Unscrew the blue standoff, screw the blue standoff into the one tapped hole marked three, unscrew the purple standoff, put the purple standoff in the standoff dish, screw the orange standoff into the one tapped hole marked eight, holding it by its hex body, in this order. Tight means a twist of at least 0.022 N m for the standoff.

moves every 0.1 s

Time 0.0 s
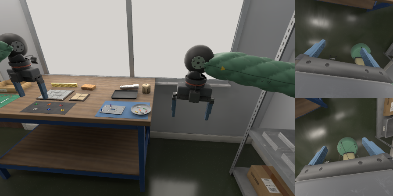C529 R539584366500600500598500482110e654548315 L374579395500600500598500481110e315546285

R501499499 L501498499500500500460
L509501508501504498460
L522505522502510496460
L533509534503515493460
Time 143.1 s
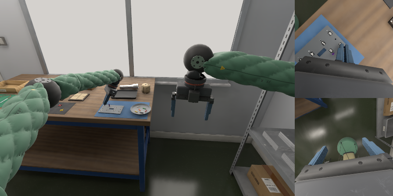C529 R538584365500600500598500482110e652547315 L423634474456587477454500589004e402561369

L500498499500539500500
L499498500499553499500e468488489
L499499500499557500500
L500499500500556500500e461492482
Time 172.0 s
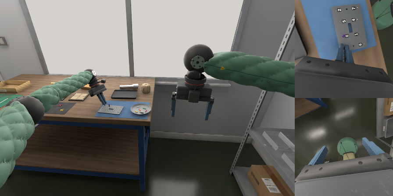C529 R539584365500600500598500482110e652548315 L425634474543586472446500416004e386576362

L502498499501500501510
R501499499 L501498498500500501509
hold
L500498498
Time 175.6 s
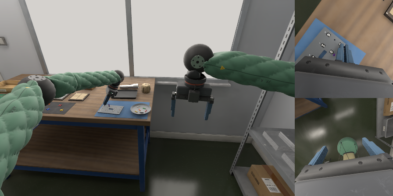C529 R538584365500600500598500482110e652547315 L423634474451587489479500598004e398558368

L500498500500556500500
L500499500499557500500e462490483
L501499500499556499500
L501499500499556499500e460498479
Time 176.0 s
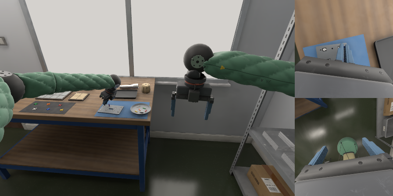C529 R538584365500600500598500482110e652547315 L424634475456586525550500587004e378551359

L501499500499556500500
L501499499499556500500e465505479
L501499499500550499500e474501483
L501499499500544500500
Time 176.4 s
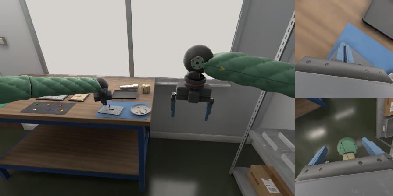C529 R539584366500600500598500482110e653548315 L425634475491587549598500518004e361550348

L501499499500540500500e487509491
L501499499500538500500
R501499499 L500499499500536500500
L500499499500534500500
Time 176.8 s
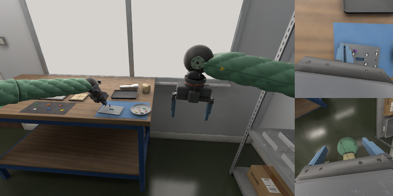C529 R539585366500600500598500482110e653548315 L425634475519586547593500463004e353554342

L500499499500534500500e504516504
Re497503503 L501499499500533500500e507523506
L501499499500533501500e510537508
L501499499500535500500e516546512
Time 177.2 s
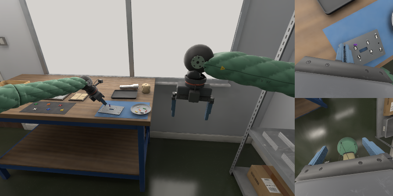C529 R539584366500600500598500482110e653547315 L425634475538587532564500423004e352562342

L501499499500538500500e523549514
L500499499500540500500
L501500497500544500500
L501499498501545500500
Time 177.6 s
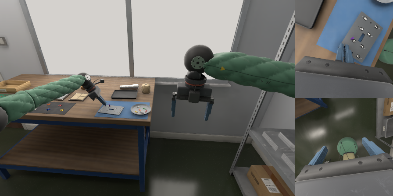C529 R539585366500600500598500482110e653548315 L425634474550587504508500400004e362576348

L501499498501546500500
L501499498500547500500
L501499498500542500500
L502498498500524501500
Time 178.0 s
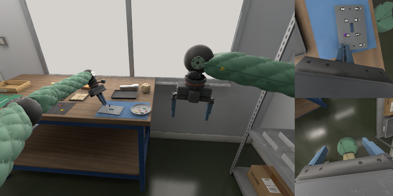C529 R539585366500600500598500482110e653548315 L425634474545586475451500413004e384577361

L501498497501507501500
L500498497
L502498498
hold
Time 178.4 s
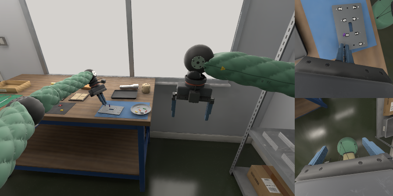C529 R539584365500600500598500481110e653548315 L425634474543586473446500416004e386576362

L502498498500499501510
L501498498500499500509
hold
hold
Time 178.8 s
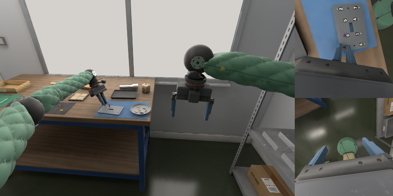C529 R539585365500600500598500482110e653548315 L425635474543586473446500416013e386577362

L500497498501494501500
L501498499501477501500e483502492
L500498500500461500500
L499497500500453500500e458502475
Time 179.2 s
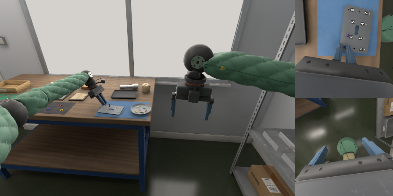C529 R539584365500600500598500482110e653548315 L425634474549587491482500402013e374576356

L500498500500452500500
L501497500501454500500e469497479
L502498500501457499500
L501498500501459499500e483492488
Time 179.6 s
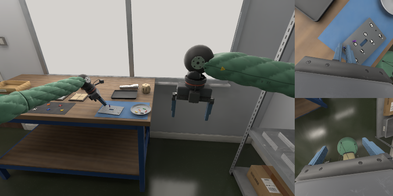C529 R539585366500600500598500482110e653548315 L425635475544587523546500411013e357574344

R501499499 L500498500500461500500
L500496500500463500500
L500497499500465500500
L500499498500464500500
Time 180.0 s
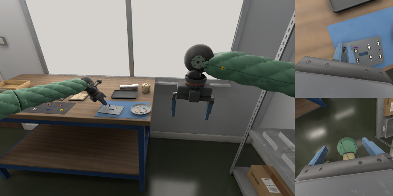C529 R539584366500600500598500482110e653548315 L425634475526587542585500448013e351569340

L501498499501463500500e508502506
L501498499500464500500e512517508
L501498499500468500487e516525511
R500499499 L500499499500481500500
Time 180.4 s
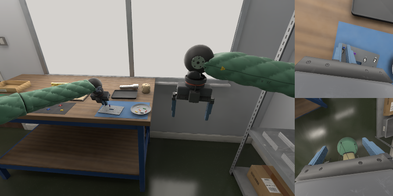C529 R539584366500600500598500482110e653548315 L425634475503587550600500493013e353573341

hold
hold
L500497498500504500500
L501498498500518500500e501499501
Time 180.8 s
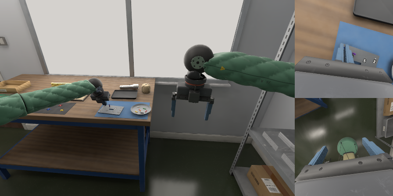C529 R539584366500600500598500482110e653548315 L425635475505587549599500489004e353574341

L501498499500532500500
L501498499500537500500
L502498499500537500500
L502498498501537500500
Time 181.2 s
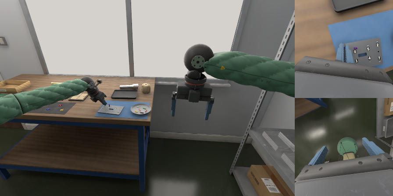C529 R539584366500600500598500482110e653548315 L425634475529587540581500441004e351574340

L502498498501538500500e516510513
R501499498 L502498498500539500500
L502498499500540500500e531520521
L502499498500543500500e540527525
